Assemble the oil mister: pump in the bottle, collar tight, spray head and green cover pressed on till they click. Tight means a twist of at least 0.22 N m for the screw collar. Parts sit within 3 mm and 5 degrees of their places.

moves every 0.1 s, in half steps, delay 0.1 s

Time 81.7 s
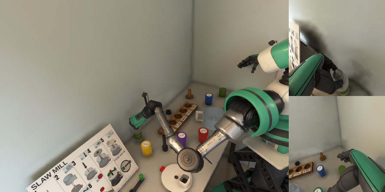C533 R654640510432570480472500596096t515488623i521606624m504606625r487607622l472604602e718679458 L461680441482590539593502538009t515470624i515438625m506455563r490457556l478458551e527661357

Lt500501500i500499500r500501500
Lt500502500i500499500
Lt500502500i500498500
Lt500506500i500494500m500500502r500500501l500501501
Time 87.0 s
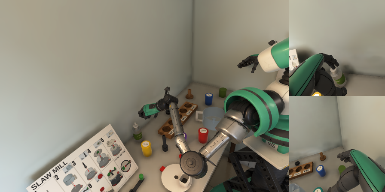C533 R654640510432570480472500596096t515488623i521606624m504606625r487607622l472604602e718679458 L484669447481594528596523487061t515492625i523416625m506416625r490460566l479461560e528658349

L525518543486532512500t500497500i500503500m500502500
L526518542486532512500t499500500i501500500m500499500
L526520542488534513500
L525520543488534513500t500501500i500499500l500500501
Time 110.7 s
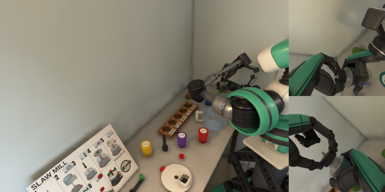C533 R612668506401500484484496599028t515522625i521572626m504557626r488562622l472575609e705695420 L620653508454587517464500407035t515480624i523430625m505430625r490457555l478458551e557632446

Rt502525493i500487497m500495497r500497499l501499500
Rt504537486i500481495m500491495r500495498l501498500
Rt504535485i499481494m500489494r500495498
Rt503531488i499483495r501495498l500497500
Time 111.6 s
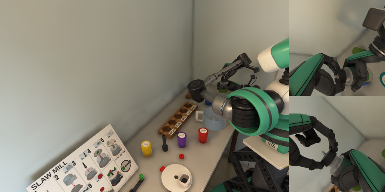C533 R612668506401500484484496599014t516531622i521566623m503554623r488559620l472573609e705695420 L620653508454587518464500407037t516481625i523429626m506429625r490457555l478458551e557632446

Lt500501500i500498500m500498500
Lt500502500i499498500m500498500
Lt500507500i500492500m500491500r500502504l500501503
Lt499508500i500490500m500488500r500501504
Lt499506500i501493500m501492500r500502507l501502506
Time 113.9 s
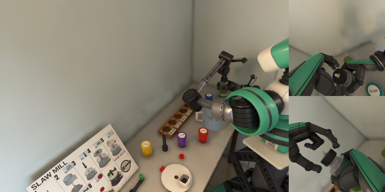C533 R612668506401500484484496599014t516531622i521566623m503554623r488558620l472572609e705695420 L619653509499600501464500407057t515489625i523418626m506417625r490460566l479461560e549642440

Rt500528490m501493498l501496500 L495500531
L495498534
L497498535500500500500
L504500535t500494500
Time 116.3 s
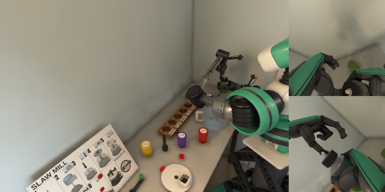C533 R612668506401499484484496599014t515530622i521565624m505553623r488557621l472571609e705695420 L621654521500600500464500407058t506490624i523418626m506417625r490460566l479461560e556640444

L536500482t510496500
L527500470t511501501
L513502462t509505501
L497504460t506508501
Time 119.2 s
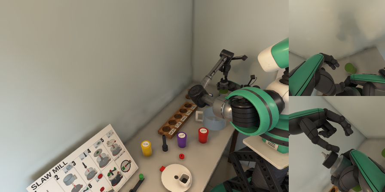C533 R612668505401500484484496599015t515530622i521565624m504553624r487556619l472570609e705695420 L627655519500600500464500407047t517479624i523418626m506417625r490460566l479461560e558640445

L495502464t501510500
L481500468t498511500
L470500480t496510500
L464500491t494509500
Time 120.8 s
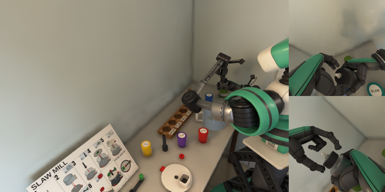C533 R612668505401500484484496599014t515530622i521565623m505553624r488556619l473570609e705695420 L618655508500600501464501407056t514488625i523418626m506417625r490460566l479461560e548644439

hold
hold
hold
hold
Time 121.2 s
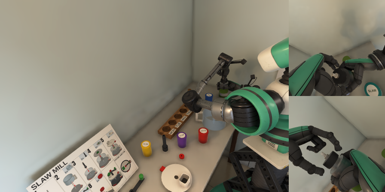C533 R612668506401500484484496599014t515530622i521565623m505553624r488556619l473570609e705695420 L619655508500600500464500407056t515488624i523418626m506417625r490460566l479461560e548644439

hold
hold
L500498500
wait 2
L500500500498500496500t500499500i500501500m500501500
L498500499497500490500t500495500i500505500m500505500
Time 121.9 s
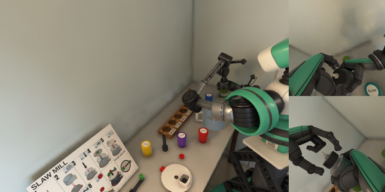C533 R612668506401500484484496599014t515530622i521565623m505553624r488556619l473570609e705695420 L619655508500600500464500407056t515488624i523418626m506417625r490460566l479461560e548644439

L497500500497500488500
L497500500497500488500t500495500i500505500m500505500
Lt500496500i500505500m500505500
Ri499488497r500499500l499498500 Lt500496500i500505500m500505500
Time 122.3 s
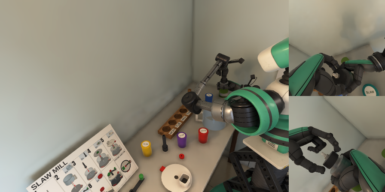C533 R612668506401500484484496599014t515530622i521565623m505553624r488556619l473570609e705695420 L619655508508600498464501407047t515484624i523422626m506422626r490460566l479461560e548646438

Lt500496500i500506500m500505500
Lt500496500i500506500m500505500
Lt500496500i500501500m500501500
Lt501487497i499507498m500507497r500500499l500500499
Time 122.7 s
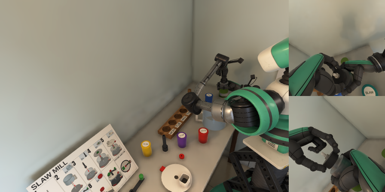C533 R612668506401500484484496599014t515530622i520565623m505553624r488557620l472570609e705695420 L619655508509600497464501407038t515480625i524427626m506427626r490460566l479461560e548646438

Lt503472492i499514496m500513495r500500497l501500497
Lt504462485i498521493m499520492
L500498500500502500500t504463486i498520494m499519493r500500497
L500498500501512498500t504463486i497521494m499520493r500500497l501499497
L500498500503524500500
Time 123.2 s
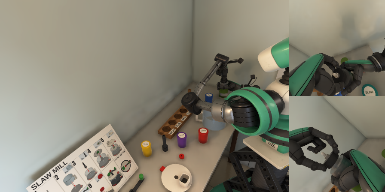C533 R612668506401500484484496599014t515530622i520565623m505553624r488557620l472570609e705695420 L619655508508600497463501407034t515477624i524429625m505429625r490460563l479461557e548646438

L500498500503530500500r500500497
L500498500504530498500r500500497l500500498
Rt502528491l500497500 L500498500504530498500
L500498497503530500500t502462485r500499497l500500498
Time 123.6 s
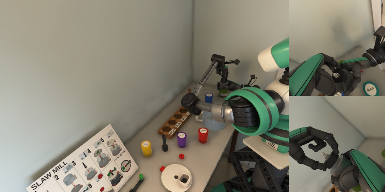C533 R612668506401500484484496599014t515530622i520565623m505553624r488557620l472570609e705695420 L619655508509600498444503417034t517478624i524429625m505429625r491460559l479460554e547647437

L501498498503530500500
L500498500501530498500
L500498500504530498500t500463486r499499499l500499499
L501498498504530498500
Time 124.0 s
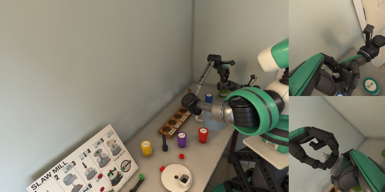C533 R612668506401500484484496599014t515530622i520565623m505553624r488557620l472570609e705695420 L619655508509600497427504432034t518478624i523429625m504429625r491459557l479460552e547647437

L501498498503532500500
L501498498503532500500t498463485r500499499l500499499
L501498498503532500500
L501498498503530500500t495462485m502517493r500499499
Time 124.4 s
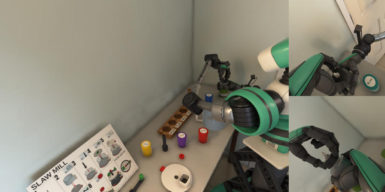C533 R612668506401500485485495599015t515530623i520565623m505553624r488557620l472570609e705695420 L619655508509600498414506449034t520478624i523429625m504430625r490458556l478459551e549647438

L501498498501524498500
L501498498501516498500t492463485
L500498497501514498500
L500498497503512500500
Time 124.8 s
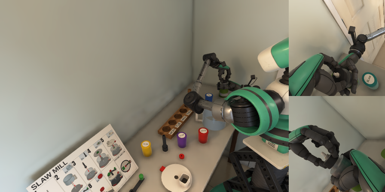C533 R612668506401500485485495599014t515530623i520565623m505553624r488557620l472570609e705695419 L619655508509600498408507462033t521477624i523428625m506430625r490457556l478458551e551646440

L501498498502512501500t490463485
R500500500500500500500 L500500500498496499500
L500500500498494499500
hold
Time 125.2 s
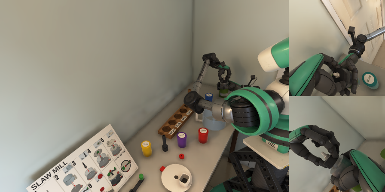C533 R612668506401501487487495599014t515530623i520565623m505553623r488556620l472570609e705695419 L619656508509600497408508462034t520478624i523429625m506429625r490457556l478458551e551646440

Rt502529490i501489498l501497500 Lt490463485
R501498498
Rt501515496i500494499m500498499l501498500
Rt499500500i499499500m500499500r500499500l499500500
Rt500499500i499500500m500501500r500501500l499501500
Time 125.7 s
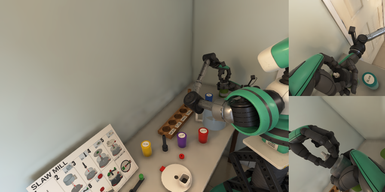C533 R612668506401500487487495599015t516529623i521566624m505553623r488556620l472569609e704695419 L619655508509600497408508462034t519478624i523429625m506429625r490457556l478458551e551646440

Rt499499500i500501500m500502500r500503500l499502500 Lt490463485
Rt499500500i500500499m500503500r500504500l500503500
Rt499500500i500500499m500503500r500504500l500504500 Lt501464486i498518494m499521492
Rt499492500i500508500m500514500r500514501l501508500 Lt508465488i497516495
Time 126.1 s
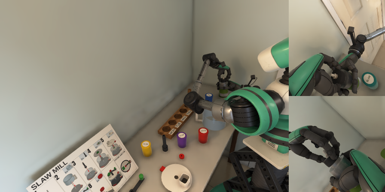C533 R612668506401500486486496599023t516525624i520570624m505556624r488559620l471572609e705695419 L619655508509600497407508463032t502476622i525432625m507427626r490457556l478458551e551646440

Rt499484500i501517501m500523500r500521502l501510500 Lt512465488
Rt500477500i501523501m500527500l501516500 Lt514465488m498522491
Rt500479501i501529499m499524501r500519502l501514499
Rt500482501i501525497m499521501r500520500l500513497 Lt515464487i497516495
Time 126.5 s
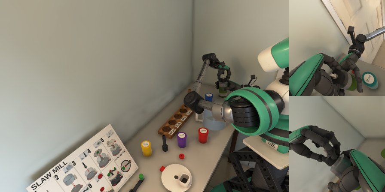C533 R612668506401500485485495599063t515508624i521591625m505581624r488579622l472587609e705695419 L619656508509600497407508464032t503477623i525432625m506427626r490457556l478458551e551646440

Rt500484499i500512499m499519501r500523500l500512495
Ri500501500m500516500r500515499l499511495 Lt513463487
Rm500509500r500509499
Rr500505499l500504498
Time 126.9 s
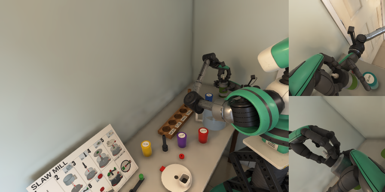C533 R612668506401500485485495599096t515489623i521607624m504604625r488603622l472601604e705695419 L619655508509600497407508464033t510478624i525431625m506428625r490457556l478458551e551646440

Rm500501500
Rt500499500r500502500 Lt508462485i497519494m500520492
hold
hold
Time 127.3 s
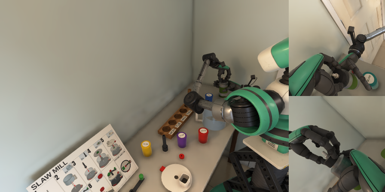C533 R612668506401500485485495599096t515488623i521606624m504606625r488607621l472604602e705695419 L619655508509600497407508464034t512478624i525431625m506429625r490457556l478458551e551646440

hold
hold
Lt508461485i496519494
hold
hold
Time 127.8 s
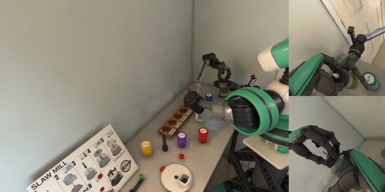C533 R612668506401500485485495599096t515488623i521606624m504606625r488607621l472604602e705695419 L619656508509600497407508464034t513478624i525431625m506429625r490457556l478458551e551646440

hold
Lt504461485m500518493
hold
hold
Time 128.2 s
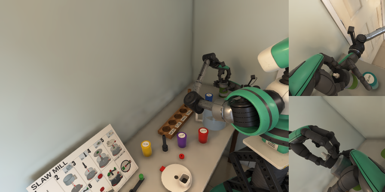C533 R612668506401500485485495599096t515488623i521606624m504606625r488607621l472604602e705695419 L619656508509600497407508464034t517479624i523430625m505430625r490457556l478458551e551646440

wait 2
R509500502 Lt502461485
R528500503
R545498506
R554498508
R561496508
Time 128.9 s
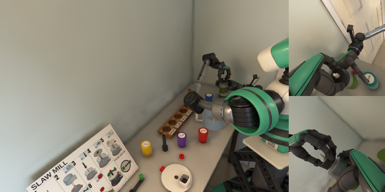C533 R617668506401500486486495599096t515488623i521606624m504606625r488607621l472604602e708694419 L619656508509600497407508464034t516479624i523430625m505429625r490457556l478458551e551646440

R567490510
R573482512 L490500493500500503500
R580480512 L473502483
R572482511 L453506473501500506500
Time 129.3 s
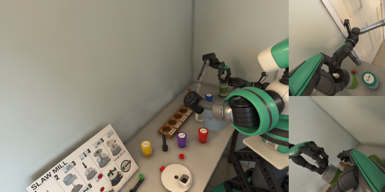C533 R632666509401500486486495599096t515488623i521606624m504606625r488607621l472604602e716691417 L618656507509600497407507464034t516479624i523430625m505429625r490457556l478458551e551646439

R550486507 L436514462503500510500t502461485
R529490504 L431530459502500511500
L436548462501500508500
L451564471500500507500
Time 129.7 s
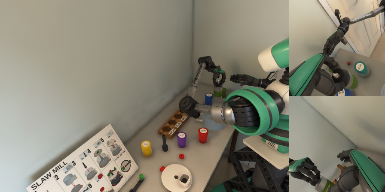C533 R644663510401500486486495599096t515488623i521606624m504606625r488607621l472604602e720689416 L606659500503600499407502464034t515479624i523430625m505429625r490457556l478458551e542650432

L470576483
L488570493500500503500
L497552498
L498530499
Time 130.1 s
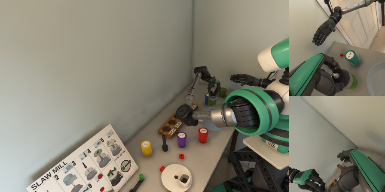C533 R644663510401500486486495599096t515488623i521606624m504606625r488607621l472604602e720689416 L598676496499600500407499464034t515478624i523430625m505429625r490457556l478458551e537657422

L500512500
hold
hold
hold
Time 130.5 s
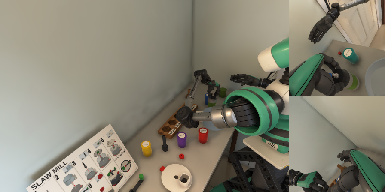C533 R644663510401500486486495599096t515488623i521606624m504606625r488607621l472604602e720689416 L598679496499600500407499463034t514478624i523430625m505429625r490457556l478458551e537658422

L501500498
L502504497500500497500
L502506497
L502506497
L501506498501500498500
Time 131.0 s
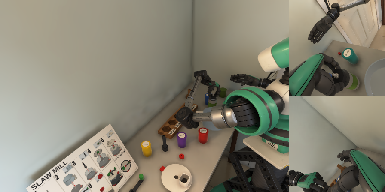C533 R644663510401500486486495599096t515488623i521606624m504606625r488607621l472604602e720689416 L598679496500600500407500463034t514478624i523430625m505429625r490457556l478458551e537659421

L501508498
L501506498
L500506500
L500506500
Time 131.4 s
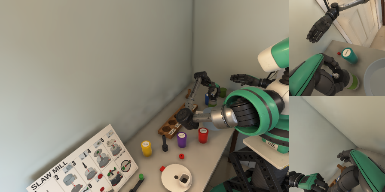C533 R644663510401500486486495599096t515488623i521606624m504606625r488607621l472604602e720689416 L599681496501600500407501463034t514478624i523430625m505429625r490457556l478458551e537660420

L500506500
L501508498
L501512498
L498498499
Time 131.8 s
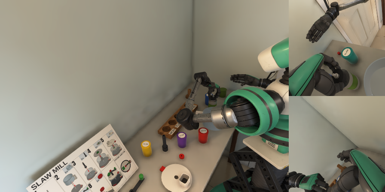C533 R644663510401500486486495599096t515488623i521606624m504606625r488607621l472604602e720689416 L599682496501600501407501463034t514478624i523430625m505429625r490457556l478458551e537660420

L498498499
hold
hold
hold
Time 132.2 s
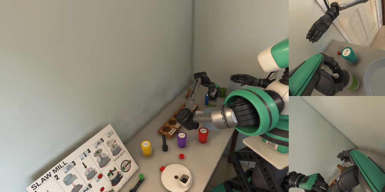C533 R644663510401500486486495599096t515488623i521606624m504606625r488607621l472604602e720689416 L599682496501600500407501463034t514478624i523430625m505429625r490457556l478458551e537660420

hold
Lt502479495i499510498m501510497
Lt500499500i500501500m500501500
Lt500501500i500499500m500499500
Lt500501500i499498500m500499500
Lt500501500i499498500m500498500
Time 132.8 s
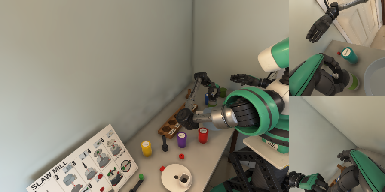C533 R644663510401500486486495599096t515488623i521606624m504606625r488607621l472604602e720689416 L599682496501600500407501463038t513481624i524428626m505427625r490457556l478458551e537660420

Lt500502500i500497500m500498500
Lt501508500i500491500m500491500r500500503l500501503
Lt501511500i500488500m501488500r500501503
Lt501508500i500491500m501491500r500502507l501502506
Lm501497500r500501504l500501503
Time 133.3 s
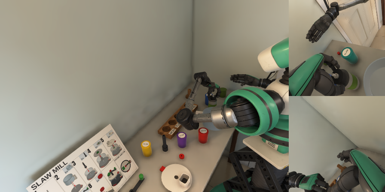C533 R644663510401500486486495599096t515488623i521606624m504606625r488607621l472604602e720689416 L599682496501600500407501463053t514487624i523420626m505419626r490458558l478459553e537660420

Lt501500500
Lr500500502l500500502
hold
Lr500500502
Lr500500502l501500502
Lr500500502
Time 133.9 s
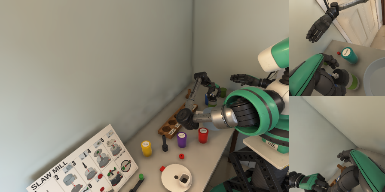C533 R644663510401500486486495599096t515488623i521606624m504606625r488607621l472604602e720689416 L599682496501600500407501463060t515490624i523416626m506416626r490459564l478461558e537660420

hold
Lr500501501
L500488500
L500468500
L501444498
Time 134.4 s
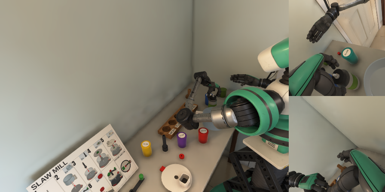C533 R644663510401500486486495599096t515488623i521606624m504606625r488607621l472604602e720689416 L599680496501600500407501463060t515490624i523416626m506416626r490460566l479461559e537660420

L500428500
L500430500
L500444500
L498466499
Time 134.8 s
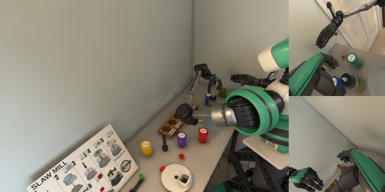C533 R644663510401500486486495599096t515488623i521606624m504606625r488607621l472604602e720689416 L599666496501600500407501463060t515490624i523416626m506416626r490460566l479461559e537654424

L500486500
L500496500
hold
hold
R507492498500500493500 Lt500494500i500505500m500506500
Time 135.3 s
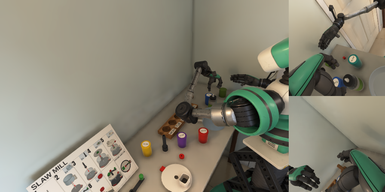C533 R644663510401500486486495599096t515488623i521606624m504606625r488607621l472604602e720689416 L599663496501600500407501463060t515490624i523416626m506416626r490460566l479461559e537653426

R516484495504498485500 Lt500489500i500510500m500512500
R525476493505498476500 Lt500488500i500511500m500512500
R529470491505498469500 L504502501t500496499i500502499m500502499
R530466490506496465500 L521506508500492500500t501483497i500508499m500507498r500499498l500500499
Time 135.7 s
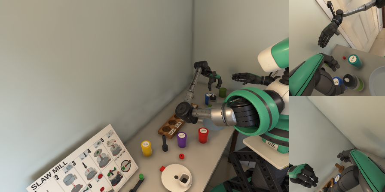C533 R647660510402511485484495599096t515488623i521606624m504606625r488607621l472604602e726686418 L599663496501600500407501463042t515482624i523424626m506426626r490460566l479461559e537653426

R533464489506496465500 L542510517500484500500t500499500i500503500m500501500r500500501l500500501
R533464489506496465500 L569518528500476500500t500493499i500505499m500506499r500500499l500501500
R533466489507496463500 L587522537499470502500t501484495i499511497m499510497r500500498l500500498
R532466491507496463500 L597524540500466500500t500503501i500499500m500499500r500500501l501500500
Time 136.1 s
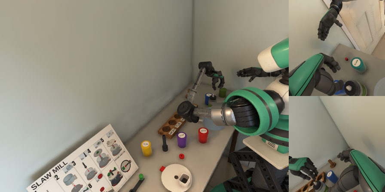C533 R655653507410540483480496598096t515488623i521606624m504606625r488607621l472604602e741675426 L610666500501600499413500451028t515474623i523430625m506431625r490460565l479461559e544654431

R533464492506496465500 L601526542500464500500r500500501l500500501
R532464491506496465500 L597536540502466501500i501493502
R531466488508496466500 L591548538502468501500
R531466488508496466500 L576568532503472500500t500502500
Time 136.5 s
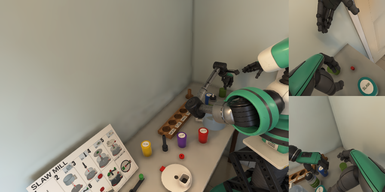C533 R662647505422560483477497597096t515488623i521606624m504606625r488607621l472604602e746667432 L628672508500600499426499433032t515476624i523429625m506429625r490460566l479461560e554654438

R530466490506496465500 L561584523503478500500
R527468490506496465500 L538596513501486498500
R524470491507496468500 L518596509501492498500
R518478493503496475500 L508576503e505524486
